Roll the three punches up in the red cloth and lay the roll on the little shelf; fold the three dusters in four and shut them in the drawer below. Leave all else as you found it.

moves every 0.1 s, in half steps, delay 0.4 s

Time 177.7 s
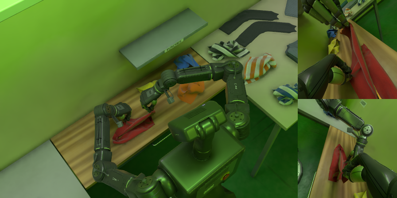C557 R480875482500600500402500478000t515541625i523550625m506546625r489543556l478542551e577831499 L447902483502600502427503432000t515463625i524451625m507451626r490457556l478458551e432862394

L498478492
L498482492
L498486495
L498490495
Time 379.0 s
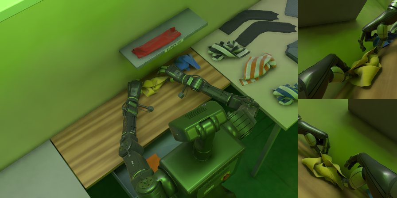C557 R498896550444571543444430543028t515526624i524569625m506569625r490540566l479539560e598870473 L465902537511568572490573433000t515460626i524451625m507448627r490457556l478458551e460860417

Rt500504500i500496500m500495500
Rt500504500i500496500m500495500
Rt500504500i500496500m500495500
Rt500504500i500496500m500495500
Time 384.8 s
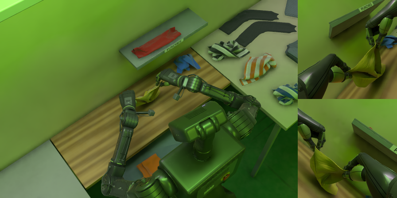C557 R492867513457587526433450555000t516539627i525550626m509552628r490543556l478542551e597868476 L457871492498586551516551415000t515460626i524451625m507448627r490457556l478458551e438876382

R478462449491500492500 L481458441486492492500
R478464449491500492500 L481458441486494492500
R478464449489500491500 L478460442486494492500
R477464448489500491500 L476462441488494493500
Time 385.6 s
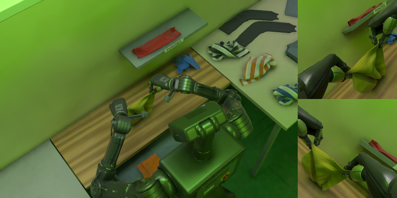C557 R484852492468594512428468562000t516539627i525550626m509552628r490543556l478542551e571865485 L449855467502594534530532410000t515460626i524451625m507448627r490457556l478458551e428868378

R470480447489498491500e445452520 L470478439486494492500e452454455
R472482448489498491500e453444522 L469482441489494491500e453446441
R474486453491500492500e459448516 L469484446489494491500e457450437
R477488459492500493500e465458510 L472488452491494492500e466454442
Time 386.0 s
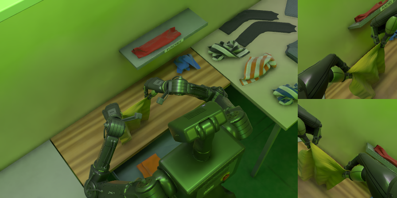C557 R478847480473596504427477564000t516539626i525550626m509552628r490543556l478542551e556860487 L444849454506597525537521409000t515460626i524451625m507448627r490457556l478458551e422862375

R484492468493500496500e472468505 L478490462492496493500e477462448
R489494475493500496500e480478503 L485494473495496497500e487476465
R495496488 L493496487497498498500
hold
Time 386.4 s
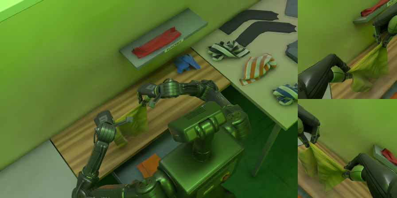C557 R472844470479598497426486565000t516539626i525550626m509552628r490543556l478542551e546849490 L437845441511598517542511410000t515460626i524451625m507448627r490457556l478458551e413851362

hold
L503496499
hold
hold
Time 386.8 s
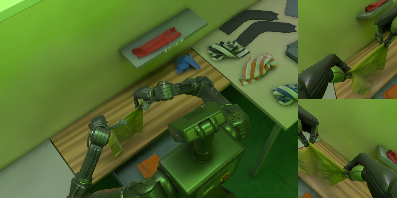C557 R469843465482598494425490566000t516539626i525550626m509552628r490543556l478542551e543846490 L434845437513598514544507411000t515460626i524451625m507448627r490457556l478458551e411848357

R504498500
hold
hold
R504498500
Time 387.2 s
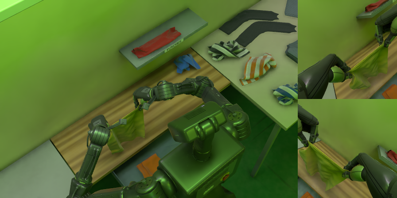C557 R470843465482598493425490566000t516539626i525550626m509552628r490543556l478542551e543846490 L434845437513598514544507411000t515460626i524451625m507448627r490457556l478458551e411848357

hold
hold
hold
hold
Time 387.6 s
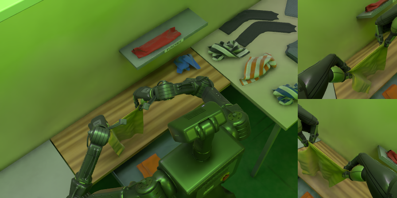C557 R470843465482598493425490566000t516539626i525550626m509552628r490543556l478542551e544846491 L434845437513598514544507411000t515460626i524450626m507448627r490457556l478458551e411848357

hold
hold
hold
hold
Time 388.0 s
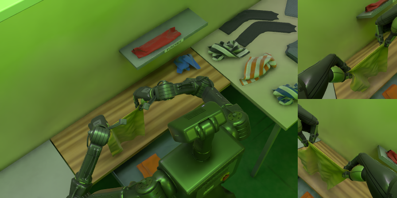C557 R470843465482598493425490566000t516539626i525550626m509552628r490543556l478542551e544846491 L434845437513598514544507411000t515460626i524450626m507448627r490457556l478458551e411848357

hold
hold
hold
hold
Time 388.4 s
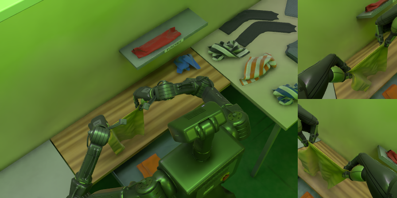C557 R470843465482598493425490566000t516539626i525550626m509552628r490543556l478542551e544846491 L434845437513598514544507411000t515460626i524450626m507448627r490457556l478458551e411848357

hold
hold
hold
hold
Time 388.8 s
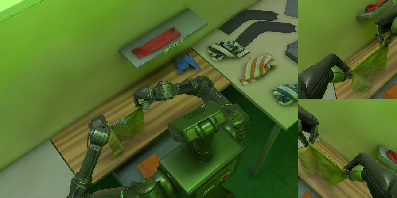C557 R470843465482598493425490566000t516539626i525550626m509552628r490543556l478542551e544846491 L434845437513598514544507411000t515460626i524450626m507448627r490457556l478458551e411848357

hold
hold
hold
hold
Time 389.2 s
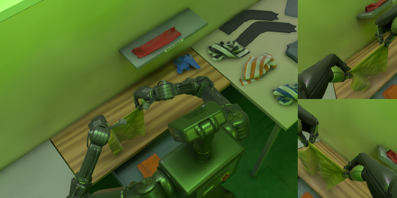C557 R470843465482598493425490566000t516539626i525550626m509552628r490543556l478542551e544846491 L434845437513598514544507411000t515460626i524450626m507448627r490457556l478458551e411848357

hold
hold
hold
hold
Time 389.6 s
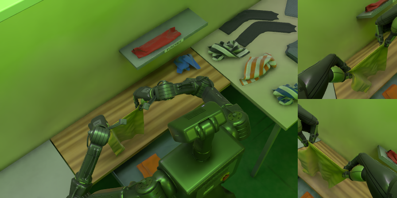C557 R470843465482598493425490566000t516539626i525550626m509552628r490543556l478542551e544846491 L434845437513598514544507411000t515460626i524450626m507448627r490457556l478458551e411848357

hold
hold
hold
R513498489497498496500e505488507 L510498490497502498500e493484492
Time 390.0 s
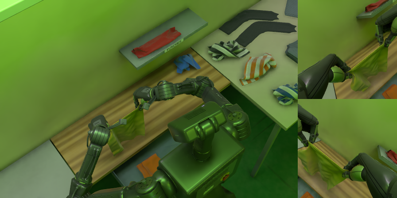C557 R470843465482598493425490566000t516539626i525550626m509552628r490543556l478542551e544846491 L434845437513598514544507411000t515460626i524450626m507448627r490457556l478458551e411848357

R523500476495498493500e507474513 L519498479490502497500e488470484
R529500466492498491500e505470512 L527500469485502494500e486464485
R533504461489498487500e503472511 L530502464482504492500e486464483
R534510460489496487500e506476510 L531508462483504490500e488466480
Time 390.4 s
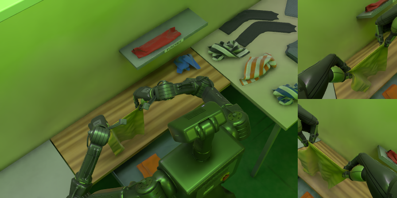C557 R470843465482598493425491566000t516539626i525550626m509552628r490543556l478542551e544845491 L434845436513598514544506410000t515460626i524450626m507448627r490457556l478458551e410847357

R533516461490496490500e510478510 L530512464484504491500e492472477
R530530464492498491500e516480512 L531524462488502493500e498488471
R527540469493498492500e523480513 L530536464491502495500
R518546480e526490510 L523546476493502496500
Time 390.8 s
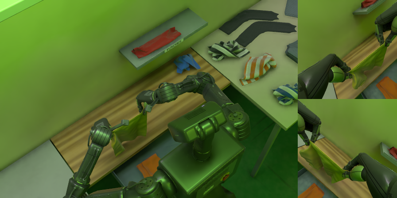C557 R476845458490599487424501565000t516539626i525550626m509552628r490543556l478542551e545839493 L439845430518598502542495409000t515460626i524450626m507448627r490457556l478458551e408840353

R506548497e531492510 L510548490
R496550511e532496509 L500550504
R488552521501500503500e529514502 L489552515502498501500
R484548525504502505500e522524498 L484548521505498503500
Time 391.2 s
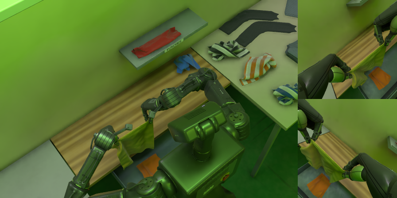C557 R482852450496598481423509563000t517539626i525550626m509552628r490543556l478542551e549836496 L445852422522597494540486410000t515460626i524450626m507448627r490457556l478458551e408840347

R483542527504502505500e520522497 L482542524505500503500e512528491
R480534528504500505500 L480536528507500504500e513530498
R477532533503500506500 L478532531507498504500
R474530538503502506500e513528493 L473528535507498504500
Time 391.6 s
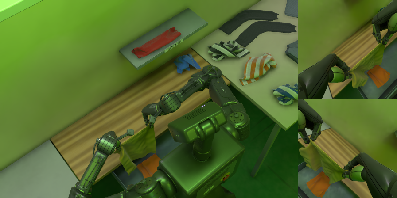C557 R480863453496598481423509563000t517539626i525550626m509552628r490543556l478542551e554837497 L444863423522597494541485410000t515460626i524450626m507448627r490457556l478458551e410844342

R472526542504502505500e510526494 L473524540508498502500
R469524542506500506500 L470524541510498503500
R469524542506500506500 L469524540509498505500
R469526542503502506500 L470524541507498504500
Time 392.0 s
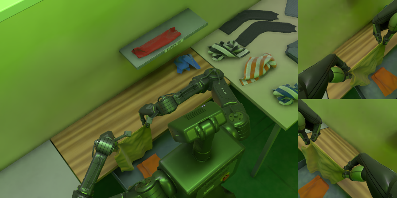C557 R475870459493598484423505564000t517539626i525550626m509552628r490543556l478542551e557842496 L439871430520598498541490409000t515460626i524450626m507448627r490457556l478458551e412850343

R468524544503502506500 L469522542507498504500
R469524542504500505500 L469522542507498504500
R470524541504500505500 L470522541507500504500
R471526539504500505500 L471522539505500503500
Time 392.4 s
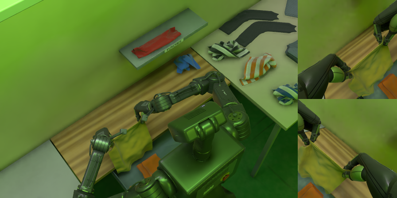C557 R468876468490599487424501565000t516539626i525550626m509552628r490543556l478542551e558845495 L432877439518598504542496410000t515460626i524450626m507448627r490457556l478458551e414853346

R471526539504502505500 L471522539503498502500
R471524539504502505500e490504497 L471522539503498502500
R472524542504500505500 L471522539503500502500
R472522542504500505500 L471524539503500502500
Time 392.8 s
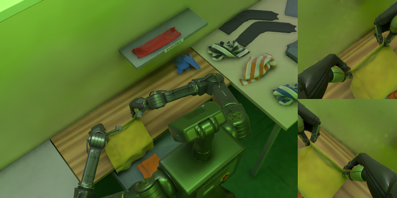C557 R461881477487598489424497565000t516539626i525550626m509552628r490543556l478542551e557847494 L425883448516598508543500410000t515460626i524450626m507448627r490457556l478458551e415856350

R471522539 L471522539503498502500
R471522539503502504500 L471520539503498502500
R471522539504502505500 L471520539503500502500
R471522539 L471520539503500502500
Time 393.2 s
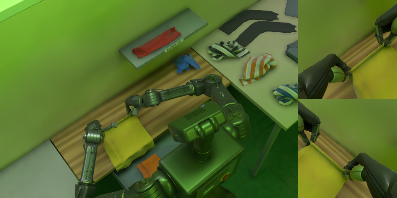C557 R454887486484598491425494565000t516539626i525550626m509552628r490543556l478542551e555848493 L418888457515598510543502410000t515460626i524450626m507448627r490457556l478458551e416859357

R470520541 L470518541
R472518542 L470518541
R473516540e472492493 L471518539
R473516535 L473514535
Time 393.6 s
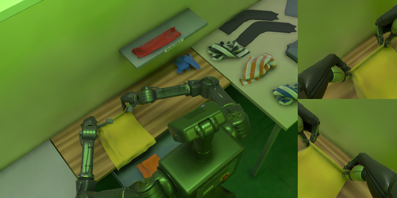C557 R447892494482598493425491566000t516539626i525550626m509552628r490543556l478542551e550850491 L412893465514598511544504410000t515460626i524450626m507448627r490457556l478458551e418860364

R477512533 L477510533
R482508524 L484508525
R488504516 L488506516
R496502507 L495502509
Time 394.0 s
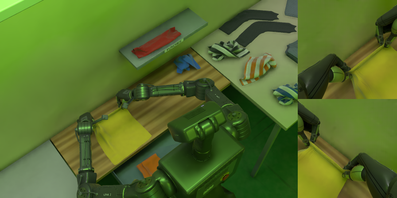C557 R441897503482598493425491566000t516539626i525550626m509552628r490543556l478542551e544849490 L405898474514598512544505410000t515460626i524450626m507448627r490457556l478458551e420860373

L499498502
R503498499
hold
hold
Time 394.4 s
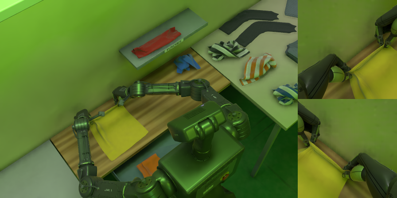C557 R437899508482598494425490566000t516539626i525550626m509552628r490543556l478542551e541849488 L401900479514598512544505410000t515460626i524450626m507448627r490457556l478458551e421859377

hold
L502498501
L503498502
hold
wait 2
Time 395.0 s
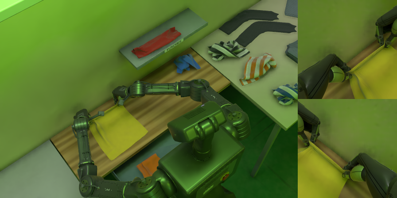C557 R437899508482598494425490566000t516539626i525550626m509552628r490543556l478542551e541849488 L401900479513598512544505410000t515460626i524450626m507448627r490457556l478458551e421859377

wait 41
R508484493503500504500 L509484492503498502500
R513472485506500506500 L514472483506498506500
R523464476508502507500 L519462474509498508500
R527460469510502510500 L527460469511496509500
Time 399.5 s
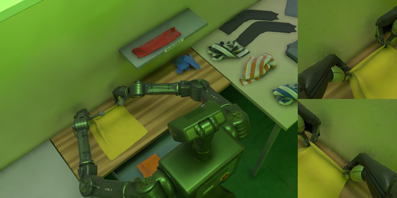C557 R437899508482598494425490566000t516539626i525550626m509552628r490543556l478542551e541849488 L401900480513598512544505410000t515460626i524450626m507448627r490457556l478458551e421859378

R529464468510502510500 L530466464510494510500e492504452
R529474466510502510500 L531474462510496510500
R530482464511502509500 L532482460510496510500
R533488461511500509500e530512503 L534488460512496511500
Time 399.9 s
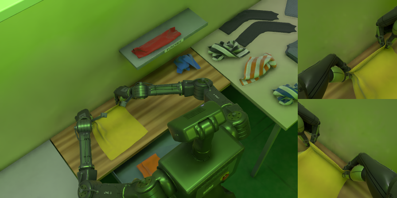C557 R440892504476597500427482566000t516539626i525550626m509552628r490543556l478542551e547849490 L405893475508598519545514412000t515460626i524450626m507448627r490457556l478458551e419861370

R537490459511498509500 L536492456512496511500
R539492455509498508500 L537492454510496510500
R537492454509500508500 L538492453510496510500
R536494456512500507500 L540496454512496511500
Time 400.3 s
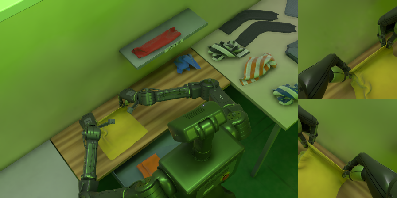C557 R446888497469595508429472565000t516539626i525550626m509552628r490543556l478542551e555852491 L411889467499596527547525415000t515460626i524450626m507448627r490457556l478458551e419863358

R535498458512498507500 L536498456512496511500
R534502460509498508500e525518491 L535502458510498510500
R533510461509500508500e525520489 L534508460509498512500
R533518461511500509500e525526484 L534518460509498512500
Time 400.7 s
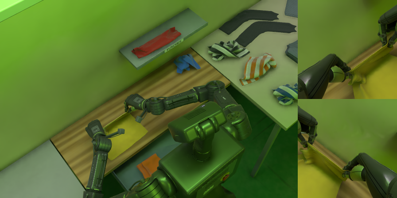C557 R454887487464592516431462561000t516539626i525550626m509552628r490543556l478542551e561857490 L419888458490593535547536419000t515460626i524450625m507448627r490457556l478458551e423867347

R532528463511500509500e525530480 L531528460510498510500
R530534464509500508500 L531536462510498510500
R529536466509500508500 L529538466510496510500
R527538469509500508500 L527538469510496510500e545520461
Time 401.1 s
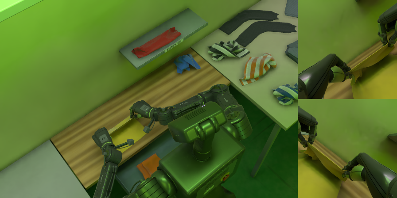C557 R460889479458588523433453558000t516539626i525550626m509552628r490543556l478542551e567861487 L425890449482589542545546423000t515460626i524450625m507448627r490457556l478458551e428871336

R524534474508500507500 L524536474507498508500
R519532479506500506500 L522532478505498507500
R513526485505500503500 L516526484
R510518490 L511520488503498504500
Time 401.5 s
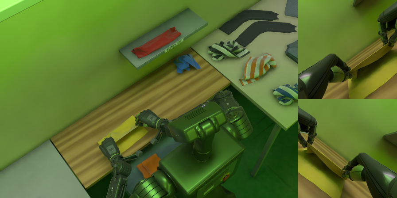C557 R466897472453584529436446554000t516539626i525550626m509552628r490543556l478542551e572868482 L431898442474584549543555428000t515460626i524451625m507448627r490457556l478458551e438875326

R506508494502500501500 L506510494
hold
hold
hold
